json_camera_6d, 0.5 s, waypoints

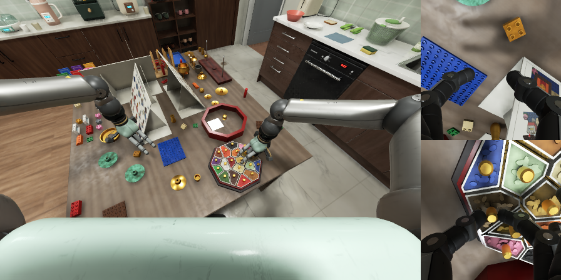R 232 77 745, -4 56 82, -96 22 -19, 12, tips 0 -15 145, 23 78 145, 0 15 146, -23 78 145. L -368 6 707, 3 57 82, -83 -44 33, 36, tips 0 27 145, 23 -103 129, 0 -26 147, -23 -102 129. Base. Head 0 56. Camera 718, 0 -56 -83
{"right": {"position": [0.232, 0.077, 0.745], "rotation": [0.287, 0.797, -0.532, -0.957, 0.217, -0.193], "gripper": 0.012, "thumb": [0.000, -0.015, 0.145], "index": [0.023, 0.078, 0.145], "middle": [0.000, 0.015, 0.146], "ring": [-0.023, 0.078, 0.145]}, "left": {"position": [-0.368, 0.006, 0.707], "rotation": [-0.551, 0.693, -0.464, -0.834, -0.440, 0.333], "gripper": 0.036, "thumb": [0.000, 0.027, 0.145], "index": [0.023, -0.103, 0.129], "middle": [0.000, -0.026, 0.147], "ring": [-0.023, -0.102, 0.129]}, "base": [0.000, 0.000, 0.000], "head": [-0.002, 0.972]}

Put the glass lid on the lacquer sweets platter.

{"right": {"position": [0.224, 0.040, 0.718], "rotation": [0.278, 0.805, -0.523, -0.960, 0.211, -0.185], "gripper": 0.039, "thumb": [0.000, -0.031, 0.145], "index": [0.023, 0.095, 0.136], "middle": [0.000, 0.030, 0.146], "ring": [-0.023, 0.098, 0.133]}, "left": {"position": [-0.368, 0.006, 0.707], "rotation": [-0.551, 0.694, -0.464, -0.834, -0.439, 0.334], "gripper": 0.037, "thumb": [0.000, 0.028, 0.145], "index": [0.023, -0.102, 0.129], "middle": [0.000, -0.027, 0.147], "ring": [-0.023, -0.102, 0.130]}, "base": [0.000, 0.000, 0.000], "head": [0.001, 0.970]}
